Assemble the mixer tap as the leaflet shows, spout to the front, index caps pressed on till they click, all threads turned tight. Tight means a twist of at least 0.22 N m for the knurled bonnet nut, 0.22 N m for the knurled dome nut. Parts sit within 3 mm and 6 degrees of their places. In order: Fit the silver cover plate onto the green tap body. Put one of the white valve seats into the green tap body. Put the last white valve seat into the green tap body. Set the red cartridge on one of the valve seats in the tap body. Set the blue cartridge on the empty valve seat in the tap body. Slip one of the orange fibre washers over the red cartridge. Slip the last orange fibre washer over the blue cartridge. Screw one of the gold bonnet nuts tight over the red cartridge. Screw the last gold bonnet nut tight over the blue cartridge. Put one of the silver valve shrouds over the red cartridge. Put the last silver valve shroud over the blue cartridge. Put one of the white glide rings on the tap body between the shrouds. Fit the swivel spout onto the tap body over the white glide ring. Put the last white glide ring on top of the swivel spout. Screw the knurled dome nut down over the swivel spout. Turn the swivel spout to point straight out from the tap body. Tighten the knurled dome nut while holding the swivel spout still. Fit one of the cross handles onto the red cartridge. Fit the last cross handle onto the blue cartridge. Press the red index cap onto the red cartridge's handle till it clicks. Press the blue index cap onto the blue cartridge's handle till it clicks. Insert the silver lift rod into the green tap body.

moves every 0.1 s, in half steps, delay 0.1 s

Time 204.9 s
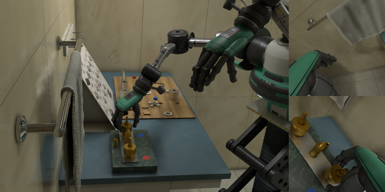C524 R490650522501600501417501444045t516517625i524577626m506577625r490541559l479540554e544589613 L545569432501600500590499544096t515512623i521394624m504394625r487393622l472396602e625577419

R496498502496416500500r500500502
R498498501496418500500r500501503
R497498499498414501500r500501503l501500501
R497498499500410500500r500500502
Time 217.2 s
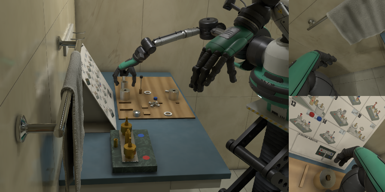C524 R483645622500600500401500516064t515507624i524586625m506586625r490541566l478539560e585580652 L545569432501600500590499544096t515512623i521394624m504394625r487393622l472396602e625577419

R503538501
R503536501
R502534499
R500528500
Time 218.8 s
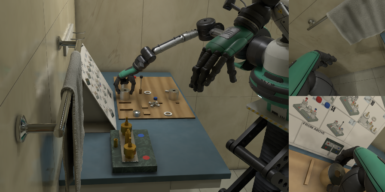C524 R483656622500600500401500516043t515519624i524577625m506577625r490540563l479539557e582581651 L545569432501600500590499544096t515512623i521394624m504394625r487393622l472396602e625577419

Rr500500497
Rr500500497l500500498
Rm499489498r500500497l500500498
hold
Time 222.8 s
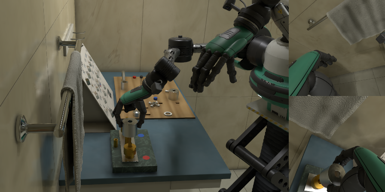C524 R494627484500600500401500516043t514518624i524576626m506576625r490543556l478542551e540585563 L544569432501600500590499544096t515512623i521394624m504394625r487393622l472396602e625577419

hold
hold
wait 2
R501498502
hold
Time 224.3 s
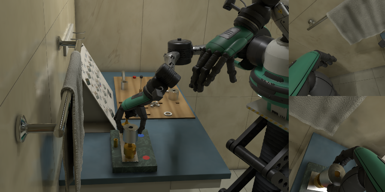C524 R495633484499600499401500516043t514518624i524576626m506576625r490543556l478542551e540588564 L545569432501600500590499544096t515512623i521394624m504394625r487393622l472396602e625577419

R500530500
R500528500
R503528501e500506500
R501528502t502519496m500491498
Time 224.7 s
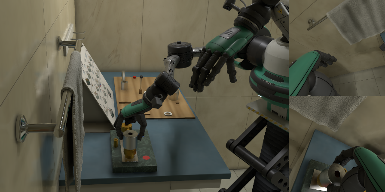C524 R495640484500600499401500516043t514518624i524576626m506576625r490543556l478542551e540591565 L545569432501600500590499544096t515512623i521394624m504394625r487393622l472396602e625577419

R500528500
R500530500
R500526500
R500522500
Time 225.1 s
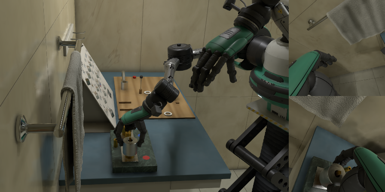C524 R495646484500600499401500516043t515518624i524576626m506576625r490543556l478542551e540593564 L545569432501600500590499544096t515512623i521394624m504394625r487393622l472396602e625577419

R502514499
hold
hold
R501498502
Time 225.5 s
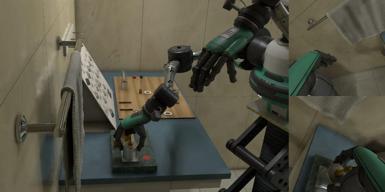C524 R495649484499600499401500516043t515518624i524576626m506576625r490543556l478542551e541595564 L545569432501600500590499544096t515512623i521394624m504394625r487393622l472396602e625577419

Rt501515497i499492498m500493498
Rt500505500i500497500m500498500
Rt500499500i500501500m500501500
Rt500499500i500501500m500501500
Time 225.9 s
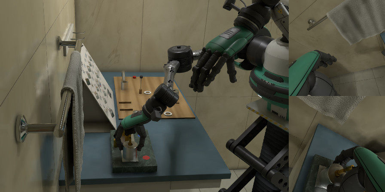C524 R495649484499600499401500516044t515517624i524576625m506576626r490543556l478542551e541595564 L545569432501600500590499544096t515512623i521394624m504394625r487393622l472396602e625577419

Rt500499500i500502500m500502500
Rt500498500i500502500m500502500
Rt500495500i500505500m500505500r500499501l500499501
Rr500499502l501497503
Rt500497500r500498506l500499504
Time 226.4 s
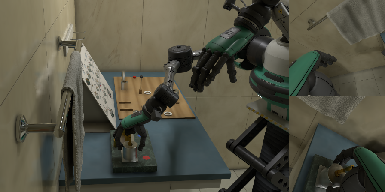C524 R495649484499600499401500516053t514513624i524581626m506581626r490543556l478541551e540595564 L545569432501600500590499544096t515512623i521394624m504394625r487393622l472396602e625577419

Rr500499504l501498504
R500496500r500499506l501499505
R500482500r500499505
R501462502r500499503l500501503
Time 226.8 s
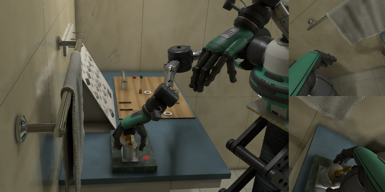C524 R495649484499600499401500516057t514511624i524583626m506583626r490541563l479539557e540595564 L545569432501600500590499544096t515512623i521394624m504394625r487393622l472396602e625577419

R503438510i500499500r500500502l500500502
R505426524t501498500i500502500m500503500r500500501e488464530
R509432551499490498500t501497500i500504500m500504500
R514450580499482498500
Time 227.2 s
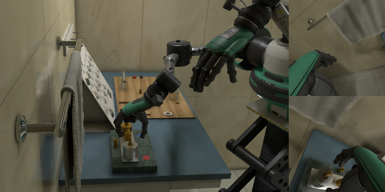C524 R496636487499600499401499515059t515510624i524584626m506584626r490540566l478539560e539590567 L545569432501600500590499544096t515512623i521394624m504394625r487393622l472396602e625577419

R517474600502478499500t500498500
R519492609502478499500
R520500610501478497500
R521500612501478497500e527494629
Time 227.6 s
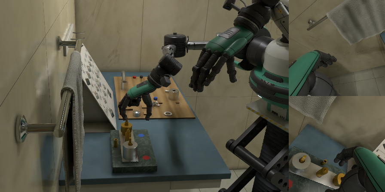C524 R499631508499600499400499500064t515508624i524586626m506587626r490540566l478539560e537588590 L545569432501600500590499544096t515512623i521394624m504394625r487393622l472396602e625577419

R521500612501478497500e539490628
R521500612501478497500e551490624
R521502612501478497500e563494616
R520502610502478499500e573492611
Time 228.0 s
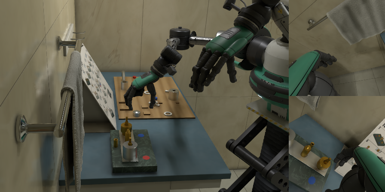C524 R503631531500600499401499484064t515508624i524586626m506587626r490540566l478539560e545586617 L545569432501600500590499544096t515512623i521394624m504394625r487393622l472396602e625577419

R520500610500478500500e586486605
R520500610499478498500
R522498609499478498500
R523500609501478497500
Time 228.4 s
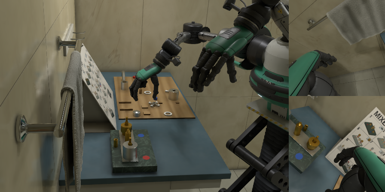C524 R507631554500600499405499469064t515508624i524586626m506587626r490540566l478539560e563584639 L545569432501600500590499544096t515512623i521394624m504394625r487393622l472396602e625577419

R525500608502478499500e613482563
R527500607500476500500e617484550
R532498607499476498500e619488540
R535498605499476498500
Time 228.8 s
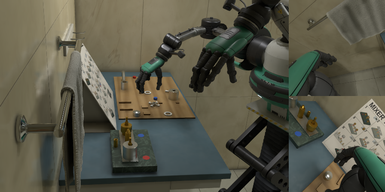C524 R513631577500600500412499453064t515508624i524586626m506587626r490540566l478539560e587580653 L545569432501600500590499544096t515512623i521394624m504394625r487393622l472396602e625577419

R541498603500478500500
R547502602502480499500
R551500597502480499500e602506500
R557498595500480500500e600516492
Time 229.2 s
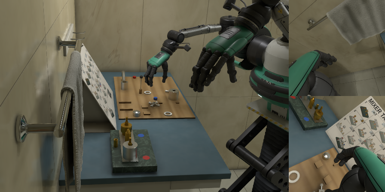C524 R522631598500600500420500440064t515508624i524586626m506587626r490540566l478539560e610577656 L545569432501600500590499544096t515512623i521394624m504394625r487393622l472396602e625577419

R564500591499480498500e593520486
R568502587501480497500e584522482
R569508584501478497500
R567522579501476497500
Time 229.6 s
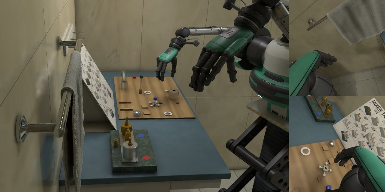C524 R535631617499600500429499430064t515508624i524587626m506587626r490540566l478539560e631581654 L545569432501600500590499544096t515512623i521394624m504394625r487393622l472396602e625577419

R552544562502482499500
R534562539
R516560519501496497500
R506544508
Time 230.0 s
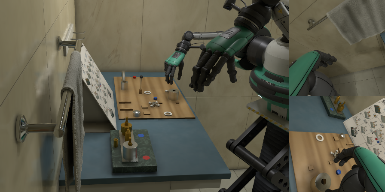C524 R545641628499600500436499423064t515508624i524587626m506587626r490540566l478539560e641585650 L545569432501600500590499544096t515512623i521394624m504394625r487393622l472396602e625577419

R501524502
hold
hold
hold
R501514502
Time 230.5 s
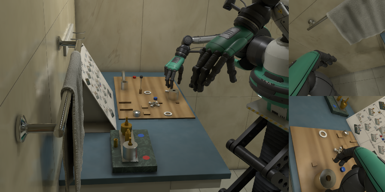C524 R545646629500600500437500423064t515508624i524587626m506587626r490540566l478539560e641586650 L545569432501600500590499544096t515512623i521394624m504394625r487393622l472396602e625577419

R502530504e496498502
R502538504e491484504
R501536502e487476506
R500532500e487480506
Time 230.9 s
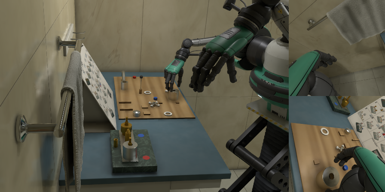C524 R545651629500600500437500422064t515508624i524587626m506587626r490540566l478539560e640584650 L545569432501600500590499544096t515512623i521394624m504394625r487393622l472396602e625577419

R500526500e489486505
R500516500e495492503
hold
hold
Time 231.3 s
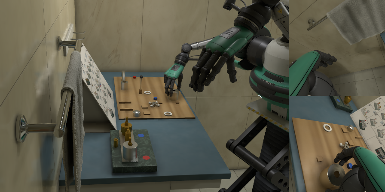C524 R545656629500600500437500422064t515508624i524587626m506587626r490540566l478539560e637581652 L545569432501600500590499544096t515512623i521394624m504394625r487393622l472396602e625577419

Rt500503500i500498500m500497500
Rt500509500i500492500m500492500
Rt500512500i500489500m500488500
Rt500511500i500488500m500488500
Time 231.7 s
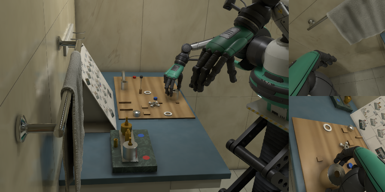C524 R545656629500600500437500422057t515511624i524584626m506583626r490540566l478539560e637581651 L545569432501600500590499544096t515512623i521394624m504394625r487393622l472396602e625577419

Rt500503500i499499500m500498499
Rt500510498i499498499m500497498r500500498l500501498
Rt501518497i499494499m500494498r500500497l501500497
Rt501519496i499491498m500491497r500500497l501501497
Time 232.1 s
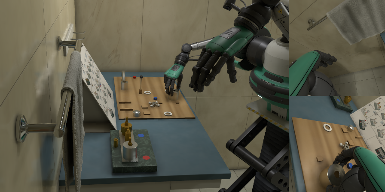C524 R545656629500600500437500422045t515517624i524578626m506577625r490540565l478539559e637581651 L545569432501600500590499544096t515512623i521394624m504394625r487393622l472396602e625577419

Rt501519496i499488498m500488497r500500497l501501497
Rr500500497
Rr500500497l500500498
Rt501520496r500500497l500500498
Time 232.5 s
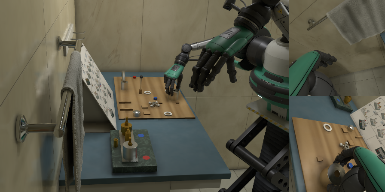C524 R545656629500600500437500422043t515518624i524577625m506576625r490540561l479540555e637581651 L545569432501600500590499544096t515512623i521394624m504394625r487393622l472396602e625577419

hold
R500498500i499490499r500501497l500501498
R500488500
R500472500
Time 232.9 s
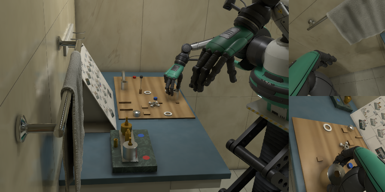C524 R545656629500600500437500422043t515518624i524576625m506576625r490541558l479541553e637581651 L545569432501600500590499544096t515512623i521394624m504394625r487393622l472396602e625577419

R501448502r500501499l500501499
R499430498
R497420488
R488420475t502520496i499490498m499490498r499501499
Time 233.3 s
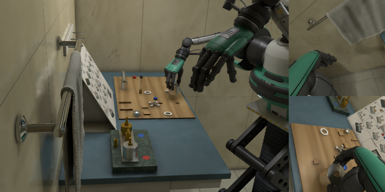C524 R545647629500600500437500422043t515518624i524576626m506576625r490542556l478542551e639579650 L545569432501600500590499544096t515512623i521394624m504394625r487393622l472396602e625577419

R473438449
R461458423
R454478409
R451488404
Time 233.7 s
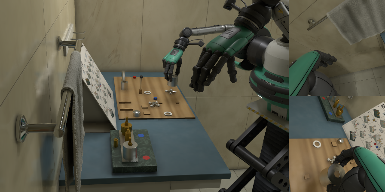C524 R540634619500600500437500422043t515518624i524576625m506576625r490542556l478542551e635574652 L545569432501600500590499544096t515512623i521394624m504394625r487393622l472396602e625577419

R452492401
R452494401
R452494401e401500507
R450494402e397510503
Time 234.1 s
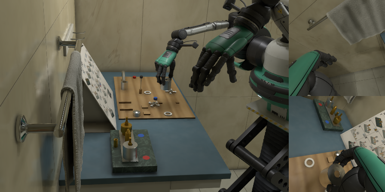C524 R530632599501600500437501422043t515518624i524576625m506576625r490543556l478542551e618571655 L545569432501600500590499544096t515512623i521394624m504394625r487393622l472396602e625577419

R449492403e394516496
R450494402
R450494402501500502500
R451494404
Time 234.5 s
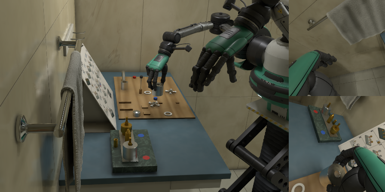C524 R519630578501600500437500422043t515518624i524576625m506576625r490543556l478542551e595574655 L545569432501600500590499544096t515512623i521394624m504394625r487393622l472396602e625577419

R449492403
R450492402
R450494402
R449492403
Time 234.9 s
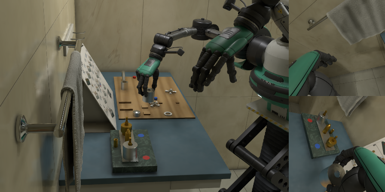C524 R509629557501600500437501422043t515518624i524576625m506576625r490543556l478542551e572582646 L545569432501600500590499544096t515512623i521394624m504394625r487393622l472396602e625577419

R449492403
R450492404e425524418
R453494407e432512415
R457494414502500504500e446510420
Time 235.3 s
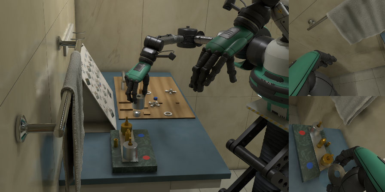C524 R499628537501600500437501422043t515518624i524576625m506576625r490543556l478542551e554589630 L545569432501600500590499544096t515512623i521394624m504394625r487393622l472396602e625577419

R467496436t500520496r500501500
R476496460
R488498484
R496498495
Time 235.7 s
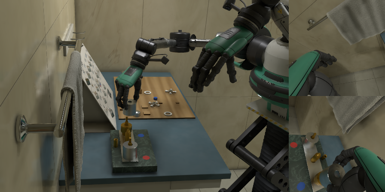C524 R492627522501600501437501422043t515518624i524576625m506576625r490543556l478542551e545590616 L544569432501600500590499544096t515512623i521394624m504394625r487393622l472396602e625577419

hold
hold
R496506502
R492514502497500499500
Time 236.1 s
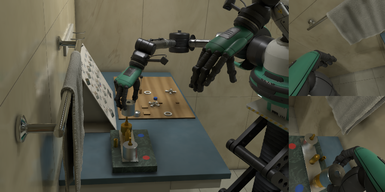C524 R491627522500600500437500422043t514518624i524576625m506576625r490543556l478542551e545590615 L545569432501600500590499544096t515512623i521394624m504394625r487393622l472396602e625577419

R492520502
R496520500
R500520500
R502522499
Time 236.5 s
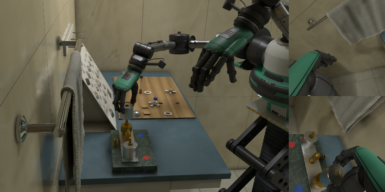C524 R489631522501600499437500423043t514518624i524576625m506576625r490543556l478542551e545592615 L545569432501600500590499544096t515512623i521394624m504394625r487393622l472396602e625577419

R503526501
R501530502t502520496
R500530500
R500530500
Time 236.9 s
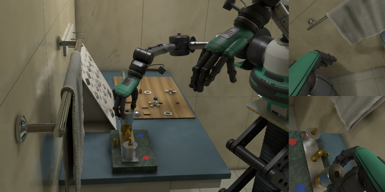C524 R490637522500600499437500423043t514518624i524576625m506576625r490543556l478542551e545594616 L545569432501600500590499544096t515512623i521394624m504394625r487393622l472396602e625577419

R502528499
R500528500
R501530502
R501530502
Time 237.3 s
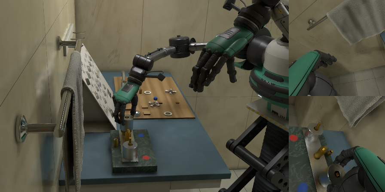C524 R490643522501600499437500423043t515518624i524576625m506576625r490543556l478542551e546596615 L545569432501600500590499544096t515512623i521394624m504394625r487393622l472396602e625577419

R500528500
R502524499
R502512499
hold
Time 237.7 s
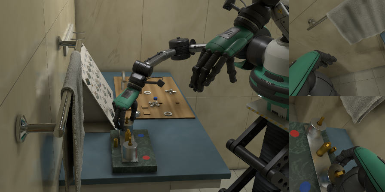C524 R490649522501600499437500423043t515518624i524576625m506576625r490543556l478542551e546598615 L545569432501600500590499544096t515512623i521394624m504394625r487393622l472396602e625577419

hold
R501500502t502516497i499493499m500493498
Rt500505500i500497500m500497500
Rt500499500i500501500m500501500
Rt500499500i500501500m500501500
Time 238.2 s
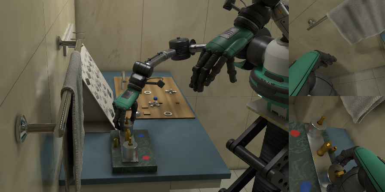C524 R490649522500600499437500423044t515517625i524577625m506576626r490543556l478542551e546598615 L545569432501600500590499544096t515512623i521394624m504394625r487393622l472396602e625577419

R500500500t500499500i500502500m500502500
Rt500498500i500502500m500502500
Rt500494500i500505500m500505500r500499501l500499501
Rt500495500i500503500r500500503l500500503
Rt500497500r500499504l500499504
Rr500499503l501498506
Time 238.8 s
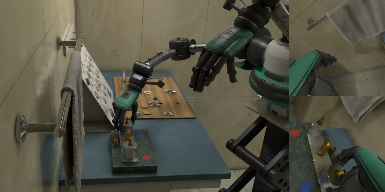C524 R490649522500600499437500423056t515511625i524582625m506582626r490543558l478542553e546598615 L545569432501600500590499544096t515512623i521394624m504394625r487393622l472396602e625577419

R500496500r500497504l501498504
R500484500r500498504l500500502e496488500
R500470500r500498503l500500502
R500462500m501500500r500500502
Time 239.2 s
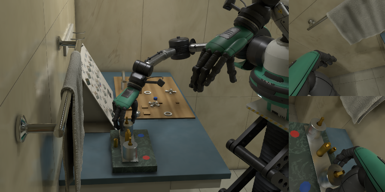C524 R490647522500600499437500423056t515511625i524582625m506583626r490540563l478540558e546597615 L545569432501600500590499544096t515512623i521394624m504394625r487393622l472396602e625577419

R500464500r500500502
R500478500
R500492500r500501501
hold
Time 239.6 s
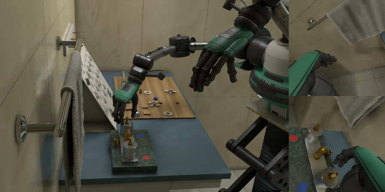C524 R490642522500600499437500423056t515511625i524582625m507583626r490540565l478540559e546595616 L545569432501600500590499544096t515512623i521394624m504394625r487393622l472396602e625577419

hold
Ri499502500m500499499
Rt500495501i498507501m499488496
Rt500487501i495515501m498470480l501499500
Rt500481499i494518499m499466462
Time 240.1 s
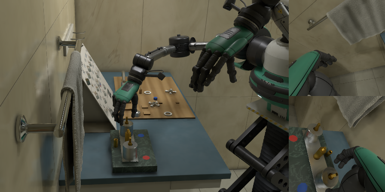C524 R490642522500600499437500423058t515507625i522587626m506574622r490540566l478540559e546595616 L545569432501600500590499544096t515512623i521394624m504394625r487393622l472396602e625577419

Rt501483497i494515497m501476460
hold
Rm501497490
Rm500500494
